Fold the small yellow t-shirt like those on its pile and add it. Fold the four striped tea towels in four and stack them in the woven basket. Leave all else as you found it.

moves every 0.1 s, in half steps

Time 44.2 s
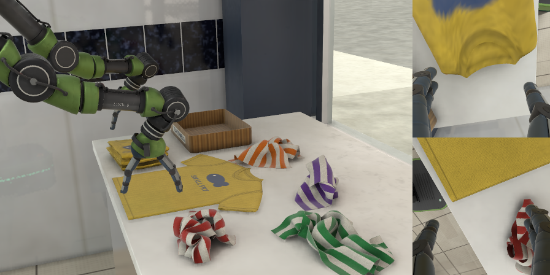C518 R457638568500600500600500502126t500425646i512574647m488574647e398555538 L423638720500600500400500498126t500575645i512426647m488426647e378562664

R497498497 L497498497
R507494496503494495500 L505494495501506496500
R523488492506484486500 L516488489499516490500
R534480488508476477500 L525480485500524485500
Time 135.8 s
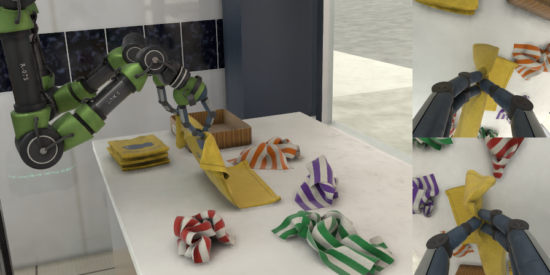C518 R491607582521597506404522484000t500492645i512504647m488504646e395597542 L471607646521598506588478542000t500506645i512494647m488494646e369596646

R479516493499500504500 L477516494
hold
hold
L498500501
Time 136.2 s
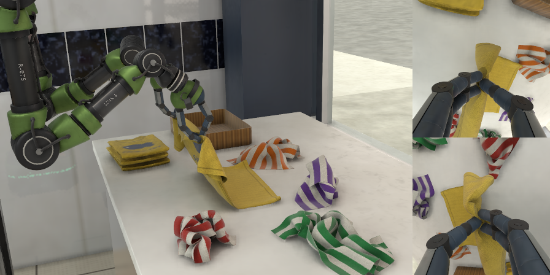C518 R490608582520598506403521484000t500492645i512504647m488504646e393597541 L469608646520598506588480542000t500506645i512494647m488494646e367597646

hold
hold
hold
hold
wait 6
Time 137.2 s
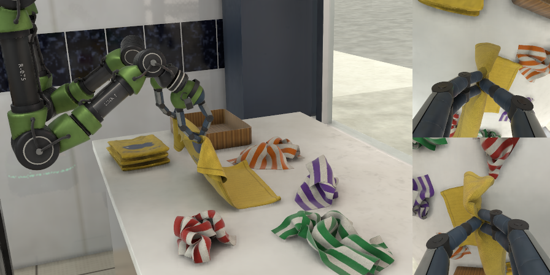C518 R490608582520598506403521484000t500492645i512504647m488504646e393597541 L469608646520598506588480542000t500506645i512494647m488494646e367597646

R484512494499500502500 L484512496499500502500
R469526492498500507500 L469528492498500507500
R457538487497500511500 L457540489497500511500
R451542487495500512500 L451544487497500511500
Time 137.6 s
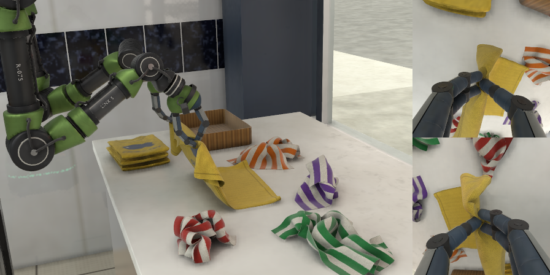C518 R485612581516599505403517484000t500492645i512504647m488504646e390597540 L465612645516599505589483543000t500506645i512494647m488494646e364597647

R450544485496500514500 L451544487496500514500
R451546487496502514500 L451546487496500514500
R451546487496502514500 L451546489496502514500
R451546487496500514500 L451546489497502513500
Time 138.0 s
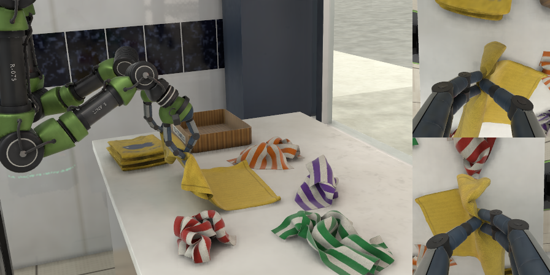C518 R478619579509600503402510484000t500492645i512504647m488504646e385596537 L458620643509600503590491543000t500506645i512494647m488494646e358597647

R451546487495500512500 L451546489497500511500
R451546487496500514500 L451546487497500511500
R451546487496500514500 L451546487496500514500
R450546485496500516500 L451546487496500516500
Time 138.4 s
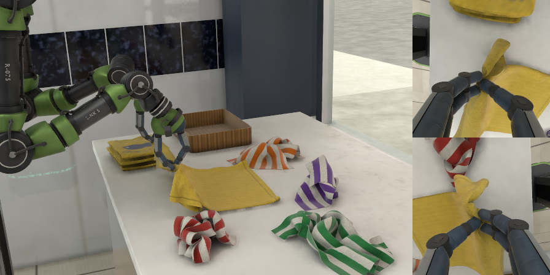C518 R470627577502600500401502484000t500492645i512504647m488504646e380596534 L450627641502600501590497542000t500506645i512494647m488494646e352597649

R451546487495500518500 L451546489493500519500
R451544487493500521500 L451546489492500523500
R451544487493500525500 L451544489493500525500
R451544487493500525500t500524487 L451544487493500525500
